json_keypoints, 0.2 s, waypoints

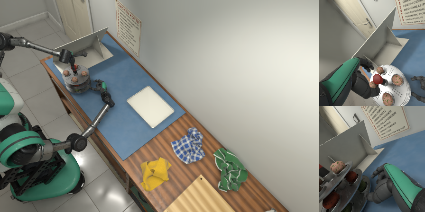R 603 78 54, -44 85 -30, 89 46 0, 30, tips 15 16 125, 15 77 126, 6 44 74, -10 41 66, -21 39 59. L 532 153 245, 2 3 -100, -37 -93 -4, 56, tips 15 -12 124, 24 -82 126, 6 -83 125, -10 -40 66, -21 -39 60. Base. Camera 226 -820 1354, 42 31 -85, 74 -65 13
{"right": {"points": [656.2, -23.9, 89.9, 581.1, 66.0, 53.9, 625.2, 89.1, 54.0], "thumb": [14.6, 15.7, 124.8], "index": [14.8, 77.3, 125.5], "middle": [5.8, 43.5, 74.2], "ring": [-10.2, 40.6, 65.7], "little": [-21.3, 39.1, 59.3]}, "left": {"points": [529.8, 148.9, 365.4, 518.0, 117.6, 244.1, 546.1, 188.1, 246.9], "thumb": [14.8, -11.6, 124.4], "index": [23.6, -82.4, 125.7], "middle": [6.2, -82.5, 125.0], "ring": [-9.7, -40.1, 65.8], "little": [-21.0, -38.8, 60.0]}, "base": [0.0, 0.0, 0.000]}

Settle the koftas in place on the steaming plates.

{"right": {"points": [665.0, -39.9, 91.5, 589.8, 49.9, 55.5, 634.2, 73.1, 55.6], "thumb": [14.8, 15.2, 124.8], "index": [14.7, 76.8, 125.5], "middle": [5.7, 43.6, 74.4], "ring": [-10.3, 40.7, 65.7], "little": [-20.9, 39.0, 59.3]}, "left": {"points": [529.5, 148.9, 365.8, 517.7, 117.6, 244.5, 545.8, 188.1, 247.3], "thumb": [15.0, -11.9, 124.3], "middle": [6.1, -82.8, 125.0], "ring": [-9.8, -40.3, 65.9], "little": [-20.7, -38.6, 60.0]}, "base": [-0.3, 0.6, 0.000]}
